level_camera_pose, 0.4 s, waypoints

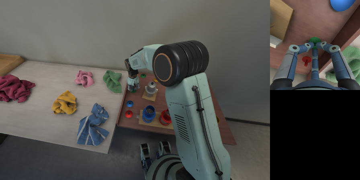R -14 593 454, 1 100 0, -97 1 25, 7, tips 0 -12 146, 9 6 146, -10 6 145. Base. Camera 1426, 0 80 60, 100 0 0
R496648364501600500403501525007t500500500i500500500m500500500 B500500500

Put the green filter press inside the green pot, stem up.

R496645363501600500403501525000t500507497i491494495m509495495
